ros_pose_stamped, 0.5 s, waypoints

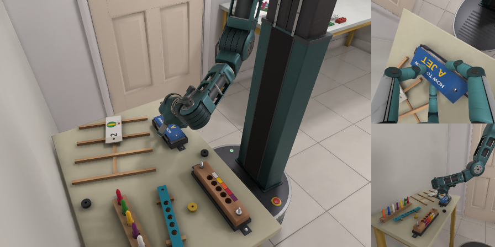R 383 6 45, 1 -49 -87, -4 87 -49, 52, tips 0 -25 149, 33 19 152, -34 19 152. Base. Camera 654 673 678, -34 -67 -66, -89 46 -1
pose: {position: {x: 0.3827, y: 0.0061, z: 0.0452}, orientation: {x: -0.019, y: 0.968, z: -0.251, w: 0.001}}
gripper: {position: 0.0516}
thumb: {thumb_x: 0.0000, thumb_y: -0.0251, thumb_z: 0.1487}
index: {index_x: 0.0331, index_y: 0.0191, index_z: 0.1522}
middle: {middle_x: -0.0337, middle_y: 0.0195, middle_z: 0.1522}
base: {forward: 0.0000, left: 0.0000, turn_left: 0.000}

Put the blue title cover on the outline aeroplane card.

pose: {position: {x: 0.3828, y: 0.0060, z: 0.0411}, orientation: {x: -0.024, y: 0.967, z: -0.255, w: 0.002}}
gripper: {position: 0.0367}
thumb: {thumb_x: 0.0000, thumb_y: -0.0251, thumb_z: 0.1481}
index: {index_x: 0.0156, index_y: 0.0090, index_z: 0.1466}
middle: {middle_x: -0.0160, middle_y: 0.0092, middle_z: 0.1466}
base: {forward: 0.0001, left: 0.0000, turn_left: 0.000}
